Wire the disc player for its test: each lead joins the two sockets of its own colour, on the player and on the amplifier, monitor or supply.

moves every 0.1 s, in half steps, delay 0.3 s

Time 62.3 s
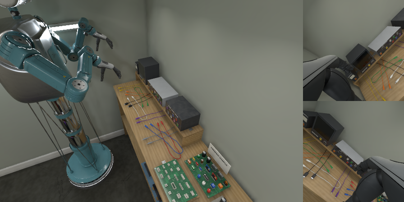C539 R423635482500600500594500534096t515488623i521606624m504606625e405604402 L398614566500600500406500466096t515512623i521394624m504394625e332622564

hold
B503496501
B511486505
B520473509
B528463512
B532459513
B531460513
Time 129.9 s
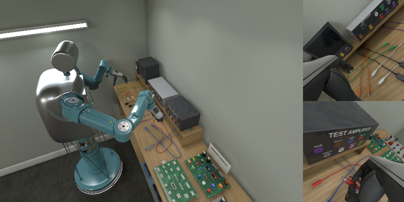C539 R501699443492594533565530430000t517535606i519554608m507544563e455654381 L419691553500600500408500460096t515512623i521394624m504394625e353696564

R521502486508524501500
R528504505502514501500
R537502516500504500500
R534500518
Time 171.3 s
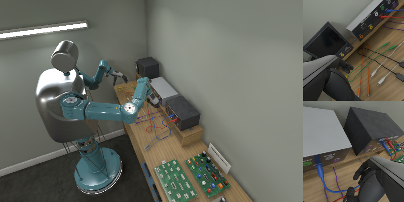C539 R491696477479593529580534450011t517528606i518566608m507543574e461649409 L419691553500600500408500460096t515512623i521394624m504394625e352696564

R498520405503412490500
R501522401503410490500
R503526402505412491500
R501528406507414492500
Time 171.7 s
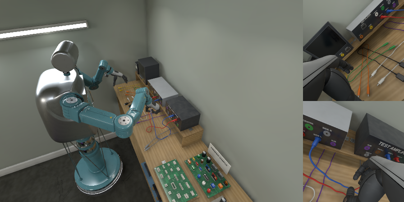C539 R490699459473595514596527504011t517528606i518566608m507543574e457648384 L419691553500600500408500460096t515512623i521394624m504394625e353696564

R502530410509416492500
R503530415508416494500
R501530418509418497500
R500532424509418497500e494506494
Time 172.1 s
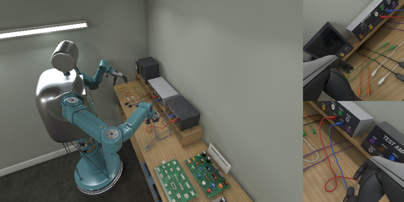C539 R490705438475597501577519561011t517528606i518566608m507543574e446648363 L419691553500600500408500460096t515512623i521394624m504394625e353696564

R498534430511418499500e504510508
R496534436510418501500e516518522
R495534446510420501500e520520530
R492532453510426501500
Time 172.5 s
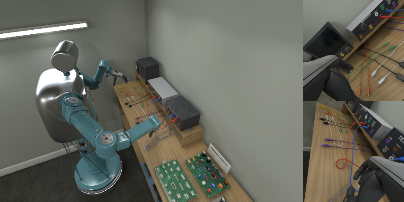C539 R490712421479598494530512595011t517528606i518566608m507543574e441648357 L419691553500600500408500460096t515512623i521394624m504394625e353696564

R492530461508432502500
R491528470505438504500
R492526479503444503500
R490522484503450503500
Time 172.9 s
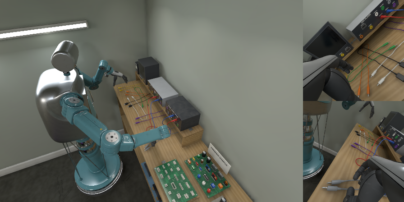C539 R489718409482598491476505597011t517528606i518566608m507543574e444652362 L419691553500600500408500460096t515512623i521394624m504394625e353696564

R491520489501464503500
R492516493499480502500
R495510496499492502500
R498504499
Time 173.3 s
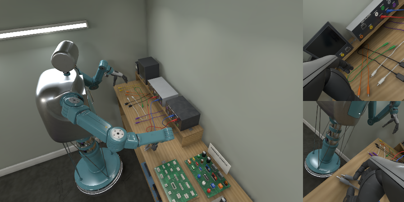C539 R487723405484598488442500581011t517528606i518566608m507543574e449656370 L419691553500600500408500460096t515512623i521394624m504394625e353696564

hold
hold
R512512527
R523524552500502500500
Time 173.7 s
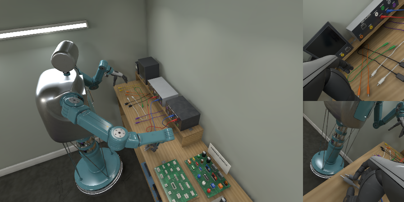C539 R486725404483598487437500578011t517528606i518566608m507543574e450657373 L419691553500600500408500460096t515512623i521394624m504394625e353696564

R519530546
R506530519
R499526502
R498518499t500497500i500503500
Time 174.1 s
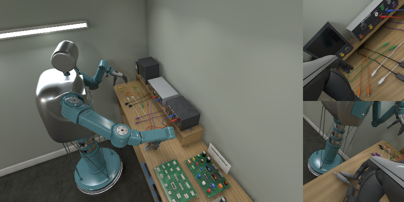C539 R489729411483598487438500578011t517528606i518566608m507543574e452659378 L419691553500600500408500460096t515512623i521394624m504394625e353696564

R497508503t499491502i499509500
R494502504t499492500i498511500
R490500505t499493500i498510500
R487500502i499507499
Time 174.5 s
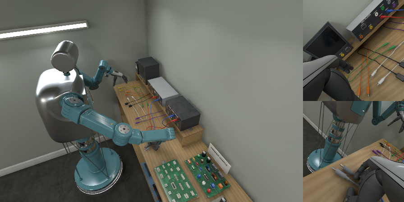C539 R489733412483598487438500578013t517527606i518566607m507543574e453662383 L419691553500600500408500460096t515512623i521394624m504394625e353696564

R484498497
R482496492t500500499i500502500
R478496489t500501500i500499501
R478498484i500497501
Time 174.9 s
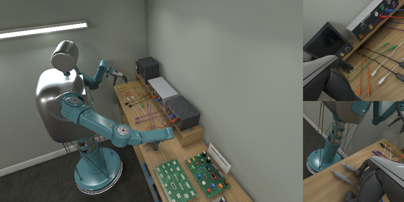C539 R487733413483598487438500578027t516519607i516578607m507543574e452662381 L419691553500600500408500460096t515512623i521394624m504394625e353696564

R482500486i500496500
R487500489e494490481
R491500495i500498500
hold
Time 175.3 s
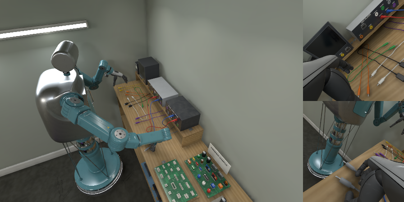C539 R482732410484598487438500578026t516519606i516577608m507543574e449661374 L419691553500600500408500460096t515512623i521394624m504394625e353696564

hold
hold
hold
R501502496500496500500t500502500i500496500
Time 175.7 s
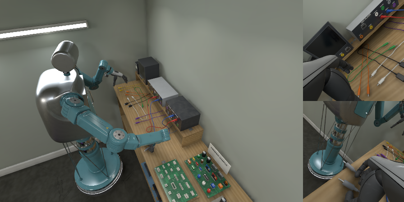C539 R481732409483598487438500578024t516520607i516575608m507543574e448660372 L419691553500600500408500460096t515512623i521394624m504394625e353696564

R500502494500492500500t501504500i501495500
R502502494500492500500i501495500
R504504495i501495500
R503506497t500502500i500495500
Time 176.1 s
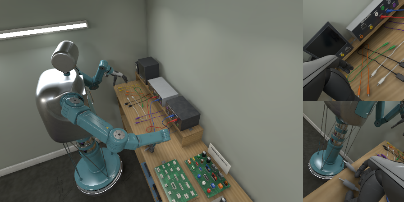C539 R481733409484598487436500577022t516520607i516573608m507543574e448660372 L419691553500600500408500460096t515512623i521394624m504394625e353696564

R501506498t500502500i500495500
Rt500503500i500495500
R500506500t500504500i500495500
Rt500504500i500495500
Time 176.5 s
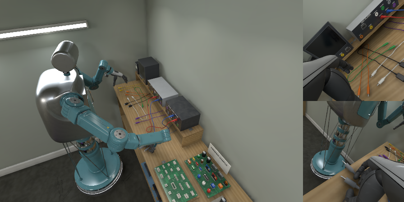C539 R481733408484598486434500575016t517524607i517567608m507543574e449661373 L419691553500600500408500460096t515512623i521394624m504394625e353696564

Rt500504500i500495500
Rt500504500i500495500
Rt500504500i500495500
Rt500504500i500495500
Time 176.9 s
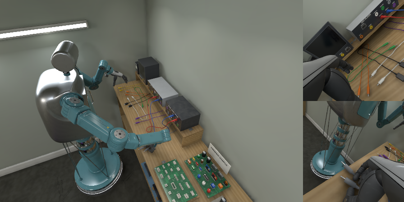C539 R481733408484598486434500575010t517528606i518562608m507543574e449661373 L419691553500600500408500460096t515512623i521394624m504394625e353696564

Rt500504500i500495500
Rt500504500i501495500
Rt500499500i500499500
R501500498t501507496i502492495m500500499
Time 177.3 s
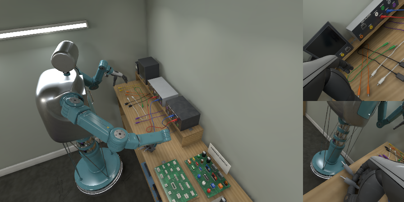C539 R481733408484598486434500575004t517532606i518558608m507543574e449661373 L419691553500600500408500460096t515512623i521394624m504394625e353696564

R501494498t502515492i503485490m500500497
R501484498t503521488i504480486
R500474500m500500497
R502466501m500500497
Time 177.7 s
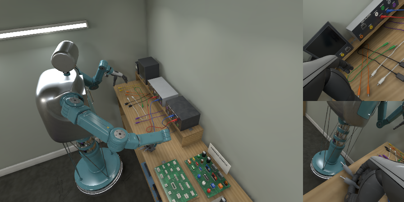C539 R481733408484598486434500575001t517534606i519555607m507543574e449661373 L419691553500600500408500460096t515512623i521394624m504394625e353696564

R505460504500502500500m500500497
R506454506498510499500m500500497
R506448506499520497500
R508440509497534497500m500500497
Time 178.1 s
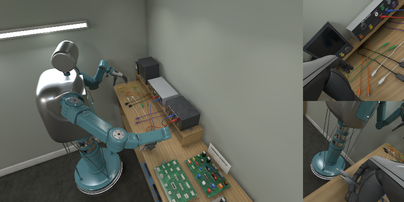C539 R482727408484598486434500575000t518535606i519555608m507543570e449659371 L419691553500600500408500460096t515512623i521394624m504394625e353696564

R511436512497546497500
R514432515494556498500m500500497
R515430520492562498500e479462462
R517428525492568498500e476460463
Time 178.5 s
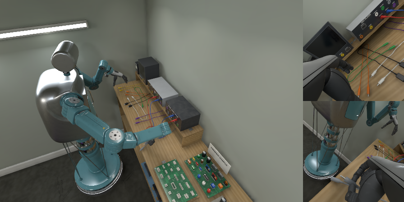C539 R483716410484598487449503586000t518536606i519555608m507543566e447654366 L419691553500600500408500460096t515512623i521394624m504394625e353696564

R516430528492574499500m500501499
R517432533491580501500
R519436538489584501500
R520444542491588503500
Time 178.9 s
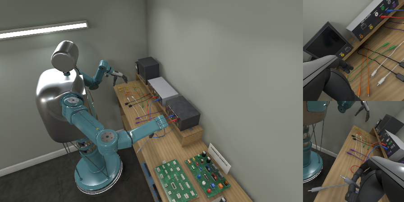C539 R487701414480598490493509599000t518536606i519555608m507543564e442647359 L419691553500600500408500460096t515512623i521394624m504394625e353696564

R519450544492590506500
R518460548491592508500
R517470550493592508500
R517480550495594509500e528488530
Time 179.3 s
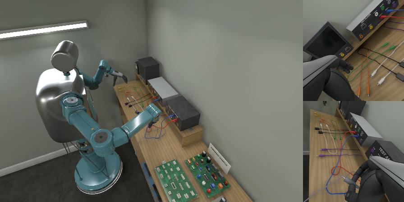C539 R490688422475597497550516585000t518536606i519555608m507544563e439642355 L419691553500600500408500460096t515512623i521394624m504394625e352696564

R515490549496594511500
R515500549496592511500
R514512547498590512500
R513520544501590511500
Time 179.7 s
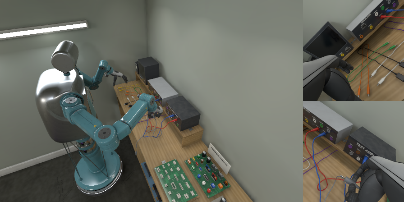C539 R494682433471595510590524535000t518536606i519555608m507544563e443640359 L419691553500600500408500460096t515512623i521394624m504394625e353696564

R512528540503586509500
R510534535504582508500e527510553
R509538530504578508500
R508538526506572506500
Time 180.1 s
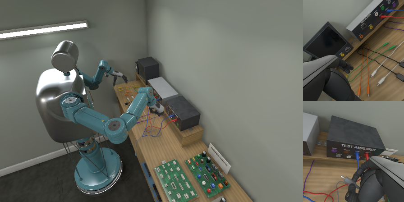C539 R497685443475593528591532474000t518536606i519555608m507544563e451640370 L419691553500600500408500460096t515512623i521394624m504394625e353696564

R506542521506566506500
R505542516505558504500
R505538512506550502500
R505534510504538501500
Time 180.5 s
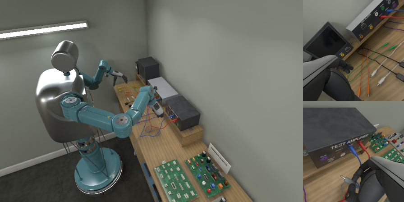C539 R499693450489590541563538433000t518536606i519555608m507544563e456643380 L419691553500600500408500460096t515512623i521394624m504394625e353696564

R506528508502524501500
R522516511502512501500
R537506516e509494530
R535500516
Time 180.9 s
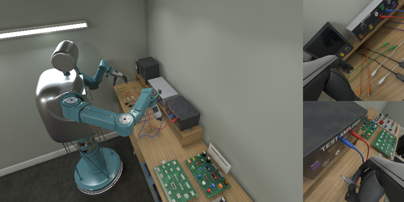C539 R501701453502589546538542417000t518536606i519555608m507544563e458648386 L419691553500600500408500460096t515512623i521394624m504394625e353696564

R524498510
R511500506
R504500501
R500500500
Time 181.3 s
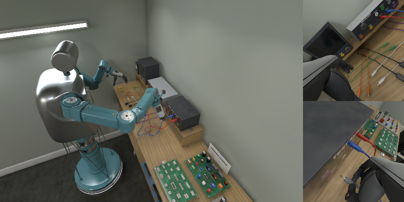C539 R507702455503589546535542416000t518536606i519555608m507544563e459648392 L419691553500600500408500460096t515512623i521394624m504394625e353696564

hold
hold
hold
hold
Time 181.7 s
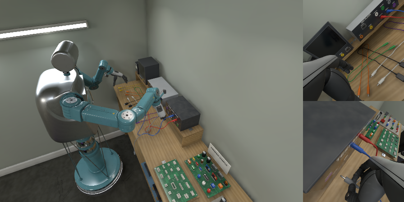C539 R508702456503589546535542417000t518536606i519555608m507544563e460648393 L419691553500600500408500460096t515512623i521394624m504394625e353696564

hold
hold
hold
hold
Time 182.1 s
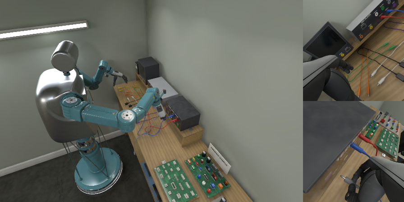C539 R508702456503589546535542417000t518536606i519555608m507544563e460648393 L419691553500600500408500460096t515512623i521394624m504394625e352696564

hold
hold
hold
hold
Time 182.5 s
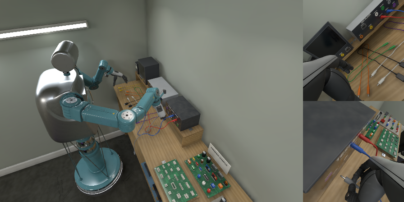C539 R508702456503589546535542417000t518536606i519555608m507544563e460648393 L419691553500600500408500460096t515512623i521394624m504394625e353696564

hold
hold
hold
hold
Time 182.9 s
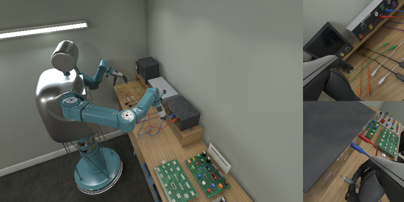C539 R508702456503589546535542417000t518536606i519555608m507544563e460648393 L419691553500600500408500460096t515512623i521394624m504394625e353696564

hold
hold
hold
hold
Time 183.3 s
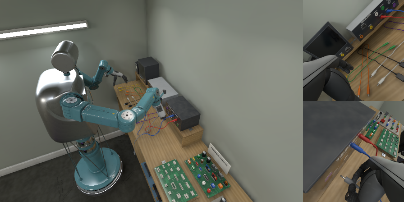C539 R508702456503589546535542417000t518536606i519555608m507544563e460648393 L419691553500600500408500460096t515512623i521394624m504394625e353696564

hold
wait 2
R508500502499502502500
R515500505499504504500
R516500507
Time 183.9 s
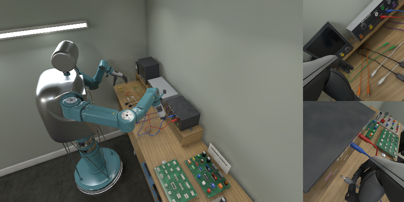C539 R508702456503589546535542417000t518536606i519555608m507544563e460648393 L419691553500600500408500460096t515512623i521394624m504394625e353696564

R513500506
R511498506
R511498504
R510500503
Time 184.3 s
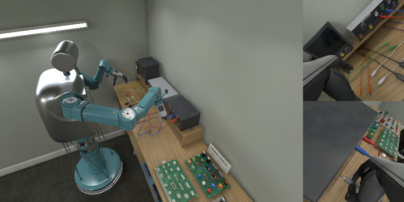C539 R511702457502589546533542416000t518536606i519555608m507544563e460648396 L419691553500600500408500460096t515512623i521394624m504394625e353696564

hold
hold
hold
R507500504
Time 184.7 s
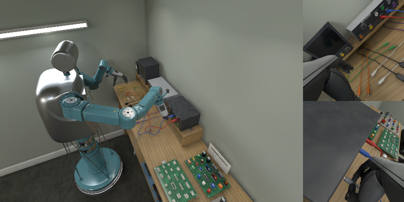C539 R512702457502589546533542416000t518536606i519555608m507544563e460648398 L419691553500600500408500460096t515512623i521394624m504394625e353696564

R513500506
R514498509
R516498509
R518498510
R519498513
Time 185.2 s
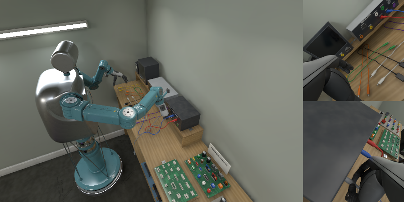C539 R513702458502589546533542416000t518536606i519555608m507544563e461648399 L419691553500600500408500460096t515512623i521394624m504394625e352696564

hold
hold
R510500508501500498500
hold
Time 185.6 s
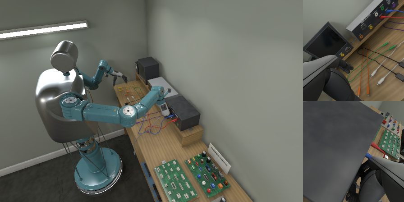C539 R515702459502589545533542415000t516536605i519555608m507544563e461648401 L419690553500600500408500460096t515512623i521394624m504394625e352696564

hold
R503500503t502510495i502489494
R497500501500500500500t501500500i500499500
R497500501t500499500i500501500
